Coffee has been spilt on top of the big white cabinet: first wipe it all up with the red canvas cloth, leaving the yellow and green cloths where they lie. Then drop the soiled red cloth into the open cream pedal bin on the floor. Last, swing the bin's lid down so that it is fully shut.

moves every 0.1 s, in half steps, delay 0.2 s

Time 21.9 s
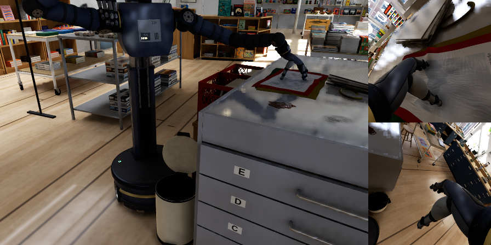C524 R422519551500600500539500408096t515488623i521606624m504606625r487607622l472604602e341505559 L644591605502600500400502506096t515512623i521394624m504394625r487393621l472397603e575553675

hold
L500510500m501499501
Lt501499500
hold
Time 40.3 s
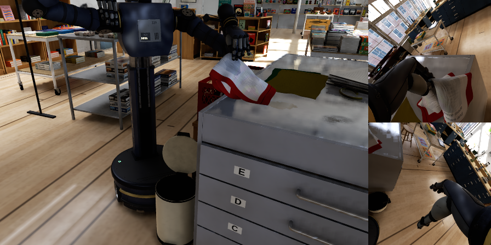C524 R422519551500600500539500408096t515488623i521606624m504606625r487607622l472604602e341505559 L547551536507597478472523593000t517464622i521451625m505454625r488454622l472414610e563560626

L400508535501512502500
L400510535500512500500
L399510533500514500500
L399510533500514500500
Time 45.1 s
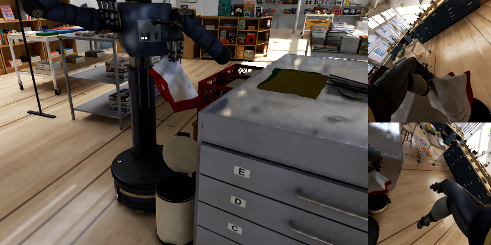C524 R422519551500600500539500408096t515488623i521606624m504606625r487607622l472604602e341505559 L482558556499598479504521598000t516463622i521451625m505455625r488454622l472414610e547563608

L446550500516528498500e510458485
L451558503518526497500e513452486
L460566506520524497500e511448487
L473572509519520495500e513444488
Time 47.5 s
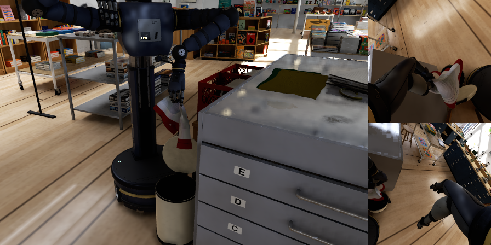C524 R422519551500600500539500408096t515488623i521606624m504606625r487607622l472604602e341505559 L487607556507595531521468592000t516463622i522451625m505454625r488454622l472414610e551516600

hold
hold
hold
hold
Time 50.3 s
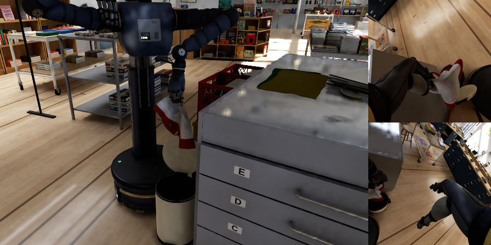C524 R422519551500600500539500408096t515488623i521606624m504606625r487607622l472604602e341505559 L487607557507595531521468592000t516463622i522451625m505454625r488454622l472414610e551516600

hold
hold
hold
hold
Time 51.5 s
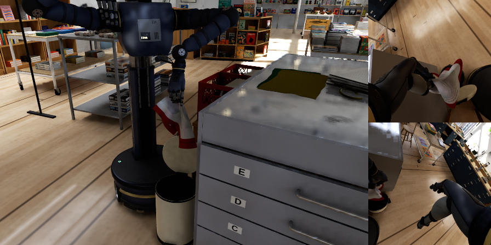C524 R422519551500600500539500408096t515488623i521606624m504606625r487607622l472604602e341505559 L487607557507595531521468592000t516463622i522451625m505454625r488454622l472414610e551516600

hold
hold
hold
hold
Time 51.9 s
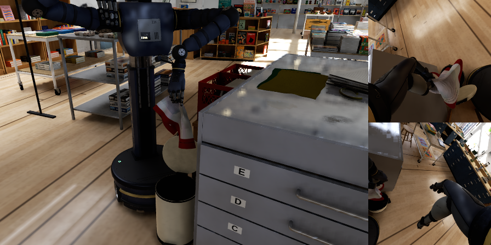C524 R422519551500600500539500408096t515488623i521606624m504606625r487607622l472604602e341505559 L487607557507595531521468592000t516463622i522451625m505454625r488454622l472414610e551516600

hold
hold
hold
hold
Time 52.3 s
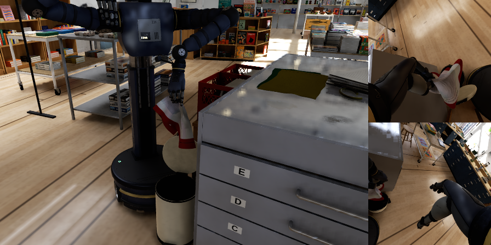C524 R422519551500600500539500408096t515488623i521606624m504606625r487607622l472604602e341505559 L487607557507595531521468592000t516463622i522451625m505454625r488454622l472414610e551516600

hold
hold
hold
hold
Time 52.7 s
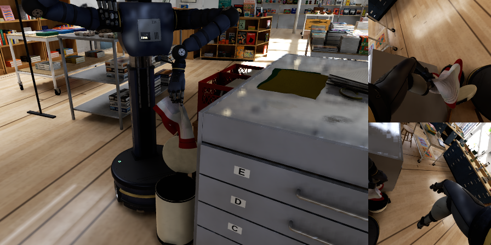C524 R422519551500600500539500408096t515488623i521606624m504606625r487607622l472604602e341505559 L487607557507595531521468592000t516463622i522451625m505454625r488454622l472414610e551516600

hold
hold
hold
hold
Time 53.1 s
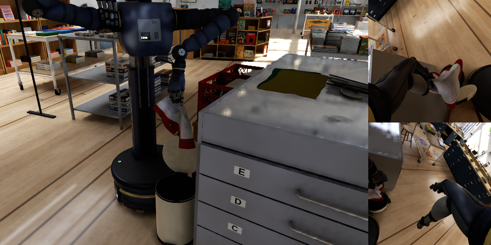C524 R422519551500600500539500408096t515488623i521606624m504606625r487607622l472604602e341505559 L487607557507595531521468592000t516463622i522451625m505454625r488454622l472414610e551516600

R500502500e502504499 L500502500e500502500
R500508500e502510499 L500508500e500508500
R500514500e500516500 L500514500e500514500
R500520500e500520500 L500518500e500520500
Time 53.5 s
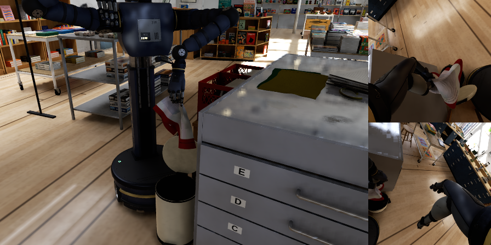C524 R422520551500600500539500408096t515488623i521606624m504606625r487607622l472604602e341506559 L487608557507595531521468592000t516463622i522451625m505454625r488454622l472414610e551516600

R500526500e500528500 L500526500e500526500
R501532502e500534500 L500532500e500532500
R501538502e500538500 L500538500e500538500
R500544500e498542501 L500542500e500542500
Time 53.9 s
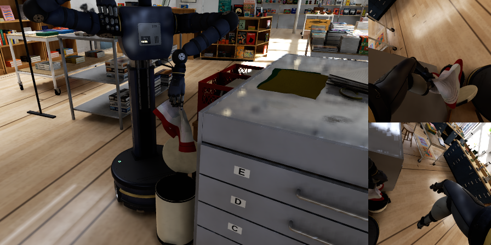C524 R422525551500600500539500408096t515488623i521606624m504606625r487607622l472604602e341510559 L487613557507595531521468592000t516463622i522451625m505454625r488454622l472414610e551520600

R500550500e496546501 L500548500e499546498
R500546500e498542501 L500546500e500544500
R500542500e498540501 L500542500e500540500
R500538500e500540500 L500538500e500538500
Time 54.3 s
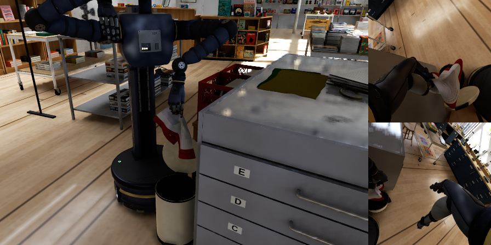C524 R422535551500600500539500408096t515488623i521606624m504606625r487607622l472604602e341520559 L487623556507595531521468592000t516463622i522451625m505454625r488454622l472414610e551530599

R499540502e500542500 L501540502e500540500
R501538502e500540500 L501538502e501538502
R500542500e500542500 L500542500e500542500
R500540500e500542500 L500540500e500542500
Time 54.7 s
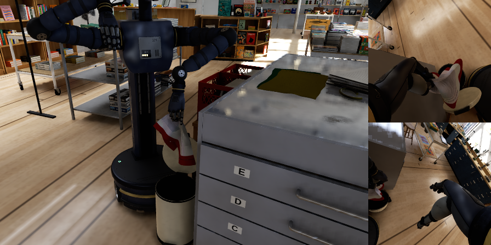C524 R422544551500600500539500408096t515488623i521606624m504606625r487607622l472604602e341529559 L487632557507595531521468592000t516463622i522451625m505454625r488454622l472414610e551539599

R500544500e500542500 L500542500e500544500
R500542500e500540500 L500540500e500540500
R500538500e500538500 L500538500e500538500
R501536502e500538500 L500536500e500536500
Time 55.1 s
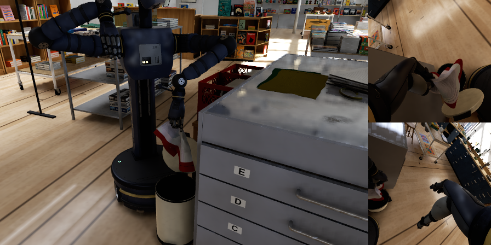C524 R422554551500600500539500408096t515488623i521606624m504606625r487607622l472604602e341538559 L487642557507595531521468592000t516463622i522451625m505454625r488454622l472414610e551549599

R501536502e500540500 L500536500e500538500
R500540500e500542500 L500540500e500542500
R500542500e500542500 L500540500e500542500
R500544500e500544500 L500544500e500542500
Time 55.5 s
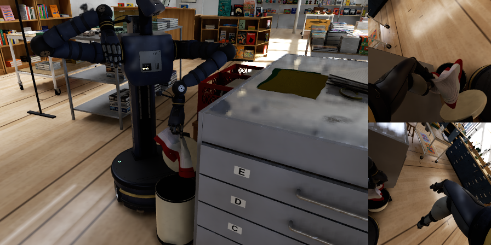C524 R422562551500600500539500408096t515488623i521606624m504606625r487607622l472604602e341547559 L487650556507595531521468592000t516463622i522451625m505454625r488454622l472414610e551557599

R500544500e500544500 L500544500e500544500
R500542500e500544500 L500542500e500542500
R500542500e500544500 L500542500e500542500
R499544502e500544500 L501544502e500544500
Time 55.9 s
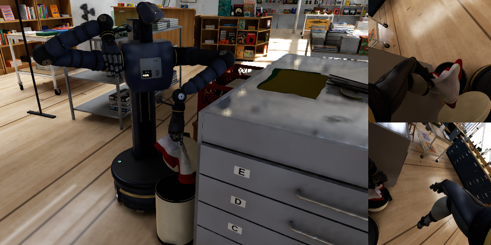C524 R422572551500600500539500408096t515488623i521606624m504606625r487607622l472604602e341556559 L487660556507595531521468592000t516463622i522451625m505454625r488454622l472414610e551567599

R499542502e500542500 L501542502e500542500
R500538500e500540500 L500538500e500540500
R500540500e500540500 L500540500e500540500
R500540500e500540500 L500538500e500540500
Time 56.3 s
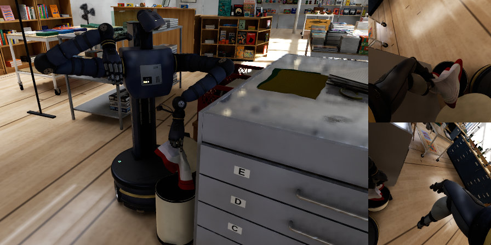C524 R422581551500600500539500408096t515488623i521606624m504606625r487607622l472604602e341566559 L487670557507595531521468592000t516463622i522451625m505454625r488454622l472414610e551576599

R500540500e500540500 L500540500e500540500
R500538500e500538500 L500538500e500538500
R500536500e500536500 L500534500e500536500
R500536500e500536500 L500534500e500536500
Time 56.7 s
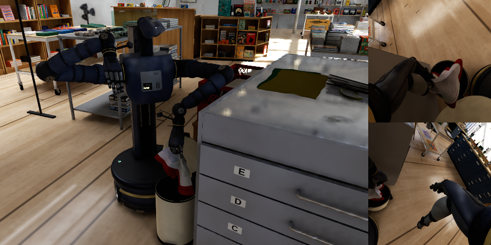C524 R422590551500600500539500408096t515488623i521606624m504606625r487607622l472604602e341575559 L487679557507595531521468592000t516463622i522451625m505454625r488454622l472414610e551585599

R501536502e500536500 L500534500e500536500
R501538502e500538500 L500538500e500538500
R500538500e500540500 L500538500e500538500
R500540500e500542500 L500542500e500540500
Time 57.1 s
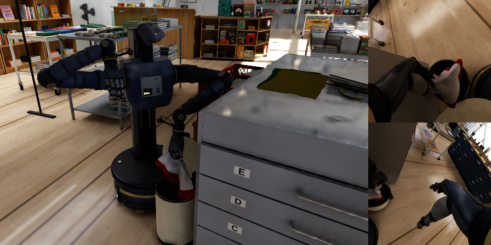C524 R422598551500600500539500408096t515488623i521606624m504606625r487607622l472604602e341583559 L487686556507595531521468592000t516463622i522451625m505454625r488454622l472414610e551593599

R500542500e500542500 L500542500e500542500
R500540500e500540500 L500540500e500540500
R500538500e500540500 L500538500e500538500
R500538500e502540499 L500538500e500540500
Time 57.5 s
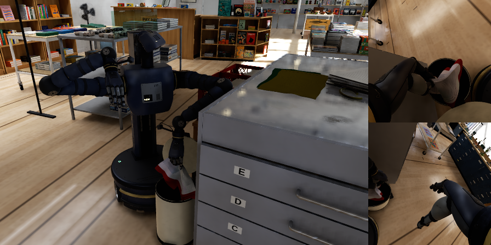C524 R422608551500600500539500408096t515488623i521606624m504606625r487607622l472604602e341592559 L487696556507595531521468592000t516463622i522451625m505454625r488454622l472414610e551603599

R500536500e502540499 L500536500e501538502
R500530500e504536499 L501530502e501534502
R500524500e502528499 L501522502e501526502
R501516502e504516499 L500516500
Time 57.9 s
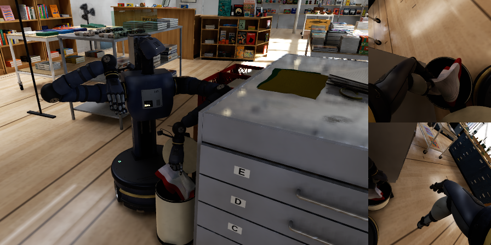C524 R422616551500600500539500408096t515488623i521606624m504606625r487607622l472604602e341601559 L487704556507595531521468592000t516463622i522451625m505454625r488454622l472414610e551611599

R501510502e499512498 L500510500
Re500504500
hold
hold
